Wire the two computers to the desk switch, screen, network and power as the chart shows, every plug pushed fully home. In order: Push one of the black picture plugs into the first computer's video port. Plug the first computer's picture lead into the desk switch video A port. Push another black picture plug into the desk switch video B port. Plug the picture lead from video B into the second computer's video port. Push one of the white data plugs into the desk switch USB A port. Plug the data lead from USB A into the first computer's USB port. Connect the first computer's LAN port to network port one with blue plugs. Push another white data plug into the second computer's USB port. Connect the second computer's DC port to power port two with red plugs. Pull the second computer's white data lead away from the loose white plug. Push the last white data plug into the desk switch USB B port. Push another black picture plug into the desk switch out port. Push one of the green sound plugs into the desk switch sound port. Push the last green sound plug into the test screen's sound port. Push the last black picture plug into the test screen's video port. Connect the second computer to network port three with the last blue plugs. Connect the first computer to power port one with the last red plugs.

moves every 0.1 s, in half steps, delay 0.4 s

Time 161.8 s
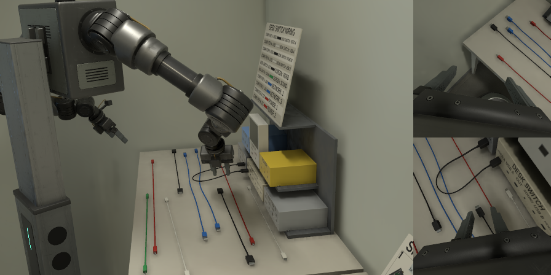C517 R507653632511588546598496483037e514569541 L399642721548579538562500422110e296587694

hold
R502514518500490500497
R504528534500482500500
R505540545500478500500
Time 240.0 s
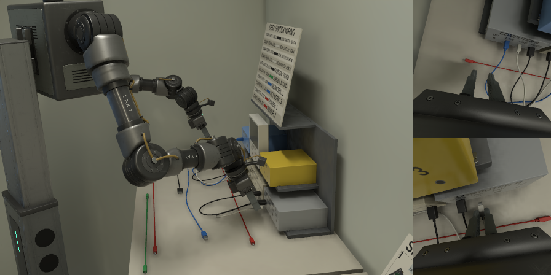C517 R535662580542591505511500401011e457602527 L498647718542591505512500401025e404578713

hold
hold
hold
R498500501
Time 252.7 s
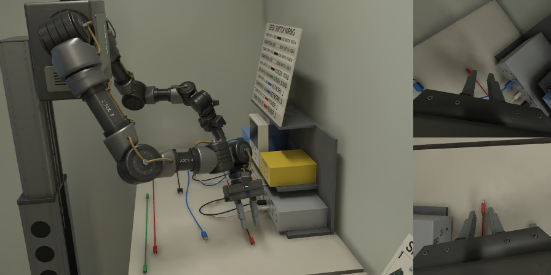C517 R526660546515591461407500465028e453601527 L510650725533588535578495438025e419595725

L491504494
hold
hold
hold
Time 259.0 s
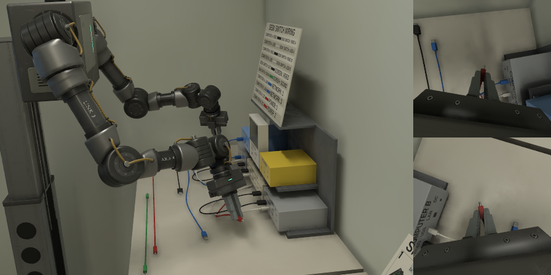C517 R518657553528591469426500432009e441601525 L506642714513591540595499469010e425599703

R513498505500458500500 L499474457500538500500
R513500505500458500500e510488479 L499482450500538500500
R513500505500460500500 L502490443501538502500e497510453
R515500504500458500500 L502498440500540500500e496510452
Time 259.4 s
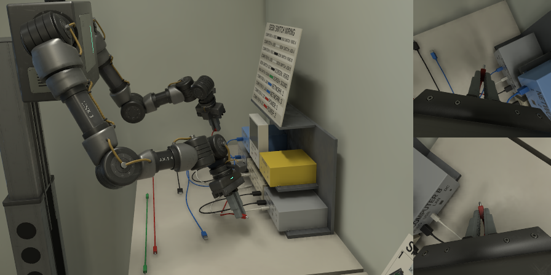C517 R520655554536591478449500414009e440601521 L506632708523591535584500445010e422602697

R516502506501458502500 L501500438500540500500e493510454
R517502508501458502500 L501502438500540500500
R524508510502460499500 L501500438500538500500
R533516509500462500500 L501500438498538501500
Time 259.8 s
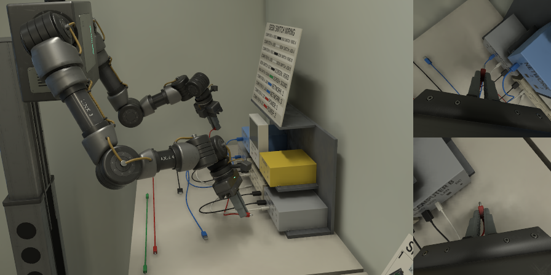C517 R523655556541590489475500403009e442599517 L506628698532591528566500425010e420605688

R543528507500472500500 L500500437498540501500
R551532506 L500500437500540500500
R548528506 L500500440500538500500
R542516505 L498500448500534500500
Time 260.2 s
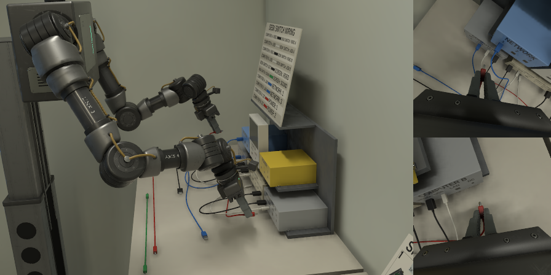C517 R527657557542591501503500400009e445596513 L506629686538590519544500410010e419606680

R524508503 L499500467500522500500
hold
R500500500
hold
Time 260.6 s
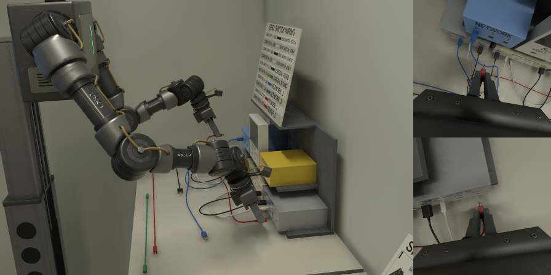C517 R536662558542591505512500401009e452592516 L506629673542591508518500402010e418607670

hold
hold
hold
hold
R503500501
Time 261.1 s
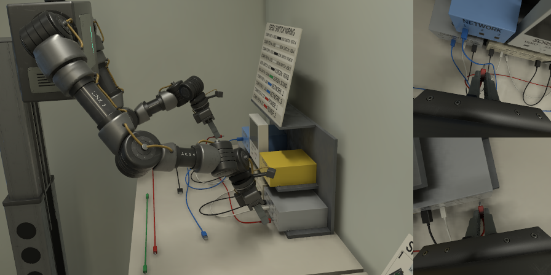C517 R538663559542591505512500401009e455591518 L506629671542591505512500401010e418607666

R507502500
R513502501
R516502501
R518500502
R521498502
R527500503
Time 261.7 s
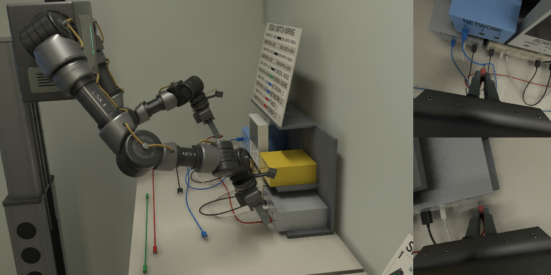C517 R539663559542591505511500401009e455591519 L506629671542591505512500401010e418607666

R531500503
R528500502
hold
R513500501 L504502499
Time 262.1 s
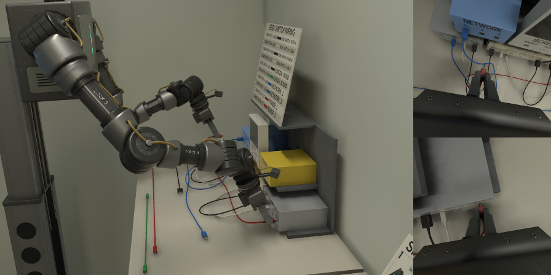C517 R541663559541591505512500401009e457590521 L506628670542590505512500401010e418607666

R507500500
hold
hold
hold
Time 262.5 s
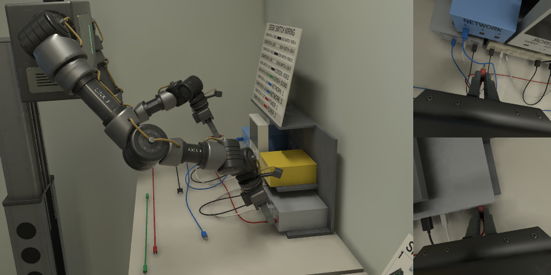C517 R543663559540591505512500401009e459589523 L505628671542590505512500401010e418607666

hold
hold
hold
R506500501501500497512
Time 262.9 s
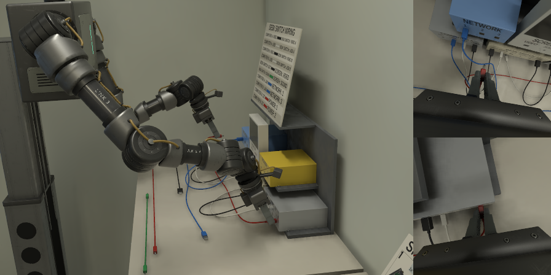C517 R543664559541591505512500401009e459589522 L506628671542591505512500401010e418607666

R503500501
hold
hold
R497500499
R493496500
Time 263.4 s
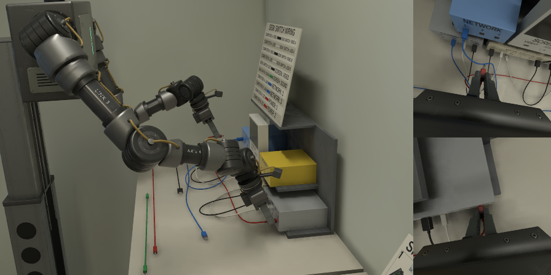C517 R543664559541591505512500401009e459589522 L506628670542591505512500401010e418607666

R478484496
R461470496
R445458494
R435452494e458516461
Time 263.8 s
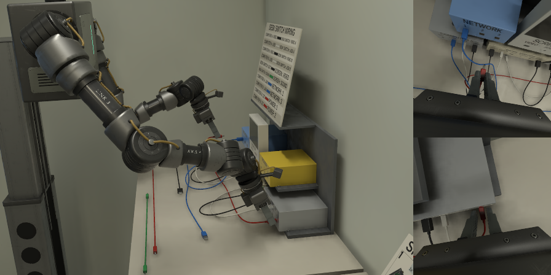C517 R543664559542591505512500401021e458589521 L506629671542591505512500401010e418607666

R426450491e452516462
R421454491e451520471
R421464491
R431472492
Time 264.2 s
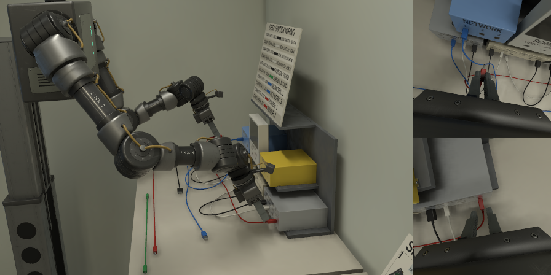C517 R536659559542591505512500401021e453592516 L506629671542591505512500401010e418607666

R457482493
hold
hold
hold
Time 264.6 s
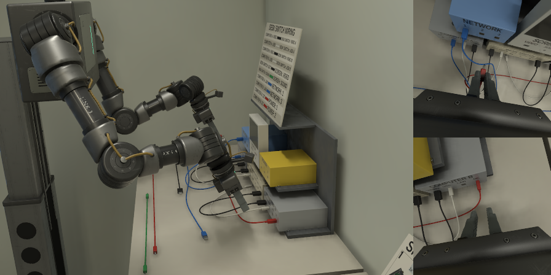C517 R521649557543590505512500401021e443596510 L506629671542591505512500401010e418607666

hold
B498500495
B492500481
R496500498 B483501463
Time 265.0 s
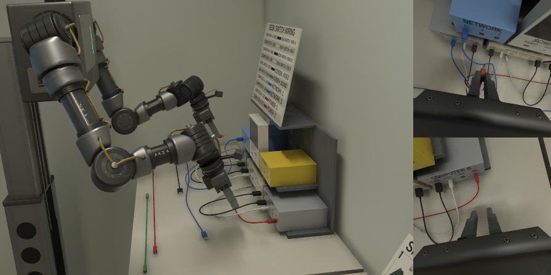C517 R516647556542590505512500401021e440597509 L506628670542591505512500401010e418607666

L497496495 B476501447
R491496494 B474501442
R495496496 L495496496 B476501446
B482501459
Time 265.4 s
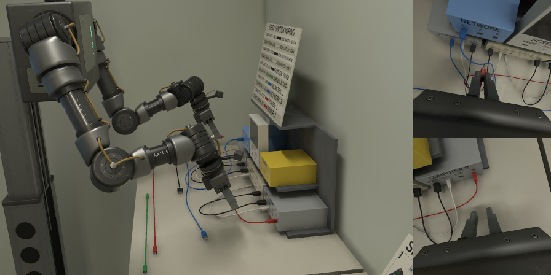C517 R514647554542591504510500400021e437597508 L507629668542591504510500401010e418607665

R506502505 B491500479
hold
R508502504 L506504505
hold
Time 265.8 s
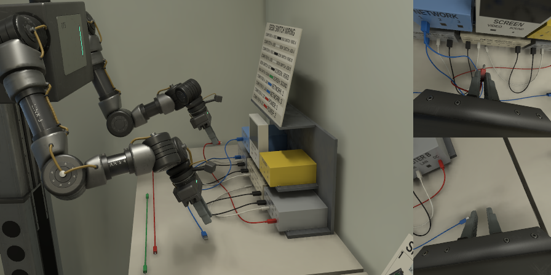C517 R493647531542590498494500400021e411597499 L504628646543590498495500400010e417607657

hold
hold
R498500501
hold
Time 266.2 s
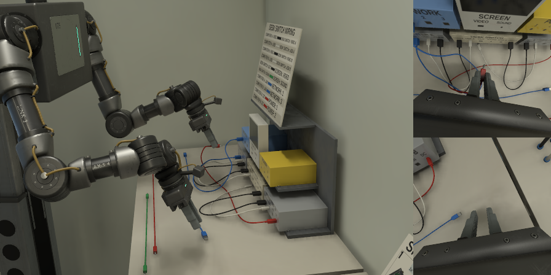C517 R489647527542591496491500400021e405597498 L504629642542591496491500400010e416607656

hold
hold
hold
L472512509
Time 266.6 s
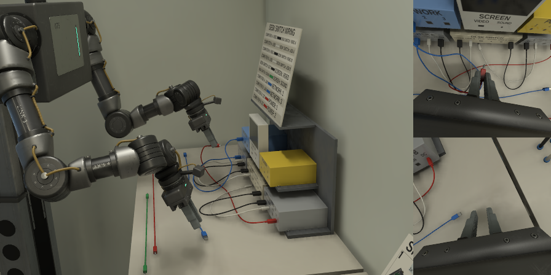C517 R489647527542591496491500400021e405597498 L503628642542591496491500400010e416607656

L450528520
L433538527500498500500
L430538529
L428540530500498500500
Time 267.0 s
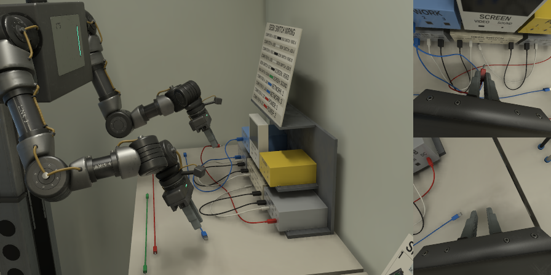C517 R489647528542591496491500400021e405597498 L503629642542591496491500400010e416607656

L428542530
L426542529500498500500
L421544530
L421546533500498500500
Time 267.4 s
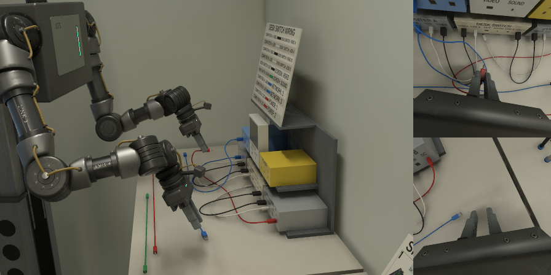C517 R489647528542591496491500400021e405597498 L492635646542591497492500400010e404611659

L419548534
L422546532
L423544526498500501500e504428706
L443526513498498501500e509442632
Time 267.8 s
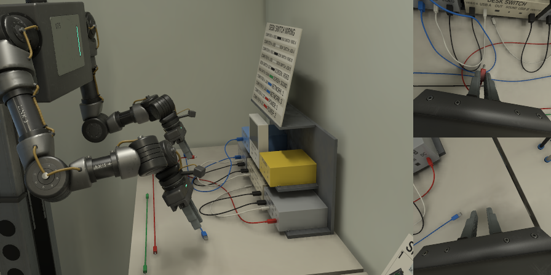C517 R489647527542591496491500400021e405597498 L477643652543590498493501400010e388613671

L479492480498496501500
L523456448499494498500
L552440430500494500500
L571436427500494500500
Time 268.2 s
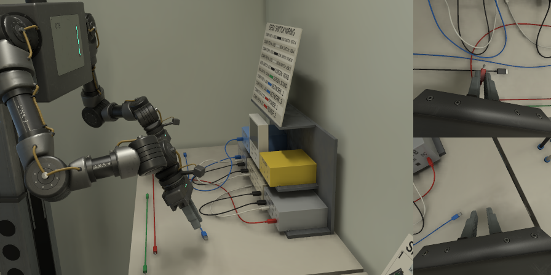C517 R489647528542591496491500400021e405597498 L462651658543590499494501400010e383605708

L579446424501494502500
L584454425502494499500
L588466423500494500500
L585472419
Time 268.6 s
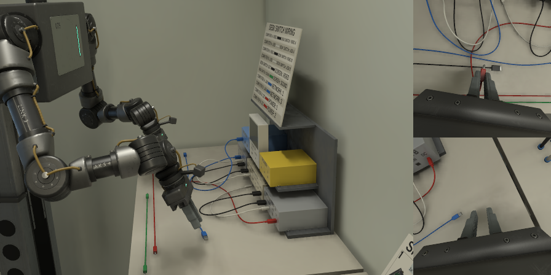C517 R489647528542591496491500400021e405597498 L463646651543590499497500400010e381609697

L583474416500496500500
L582474414500494500500
L585476415500494500500
L584480418499494498500
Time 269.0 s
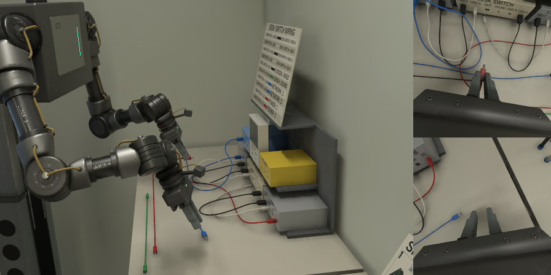C517 R489647528542591496491500400021e405597498 L479637636542591501501500400010e399612678

L583486419499496498500
L580490423497494499500
L578494422
L575502429497496499500
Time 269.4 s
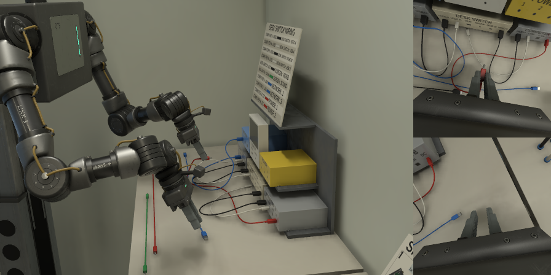C517 R489647527542591496491500400021e405597498 L496632619542591503505501400010e420606667

L575510439500496500500
L571520458
L562530481499498498500e548446472
L555534499
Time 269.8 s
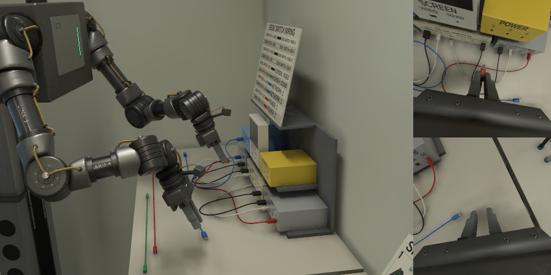C517 R489647528542591496491500400021e405597498 L512630604542591504509500400010e439596657

L548526506497500499500
L534516503
L516508501
hold
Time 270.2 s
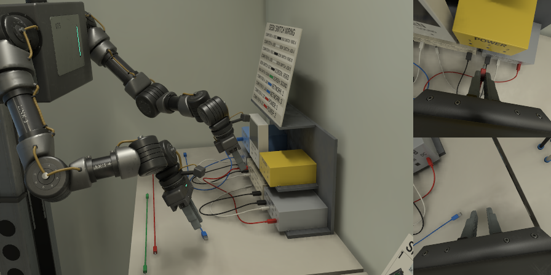C517 R489647527542591496491500400021e405597498 L527634595542591506512501401010e451583648

L498500501
hold
hold
hold
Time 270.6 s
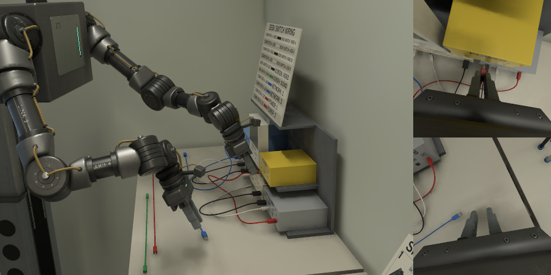C517 R489647528542591496491500400021e405597498 L534638596542591505512500401010e455577645

hold
hold
hold
hold
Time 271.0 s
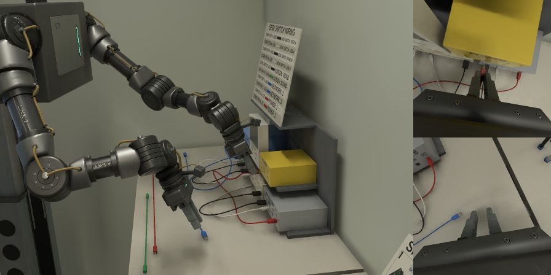C517 R489647528542591496491500400021e405597498 L534638596542591505512500401010e455578645

L500500500
hold
hold
hold
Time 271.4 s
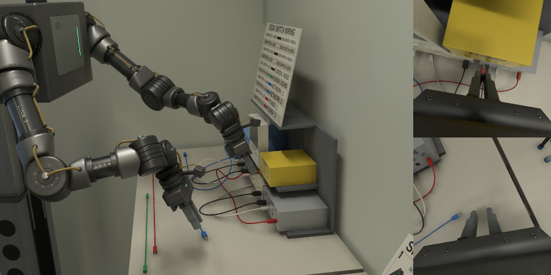C517 R489647528542591496491500400021e405597498 L534638596542591505512500401010e455578645

hold
hold
hold
hold
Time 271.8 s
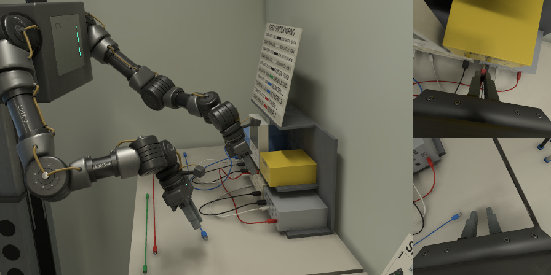C517 R489647528542591496491500400021e405597498 L534638596542591505512500401010e455578645

hold
hold
hold
hold
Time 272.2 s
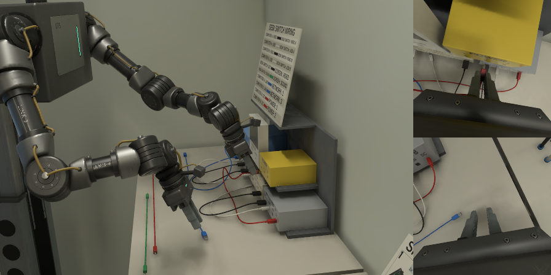C517 R489647528542591496491500400021e405597498 L534638596542591505512500401010e455578645

hold
hold
hold
hold
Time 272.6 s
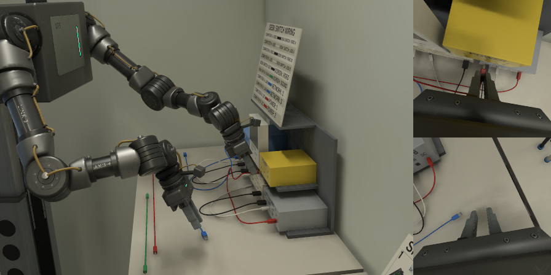C517 R489647528542591496491500400021e405597498 L534638596542591505512500401010e455578645

hold
hold
hold
hold
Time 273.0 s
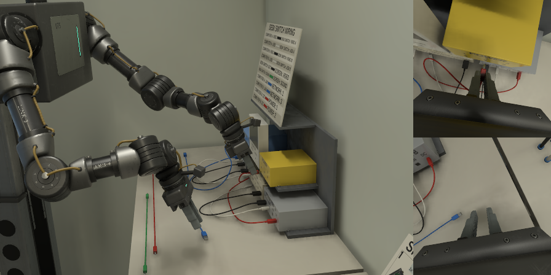C517 R489647528542591496491500400021e405597498 L534638596542591505512500401010e455578645

L504500499
L510502500
L514502500
L517500500
L520498501
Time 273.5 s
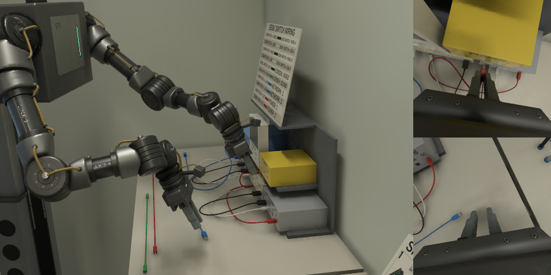C517 R489647528542591496491500400021e405597498 L534638596542591505512500401010e455578645

L519498504
L526500502
L530500501
L528500502
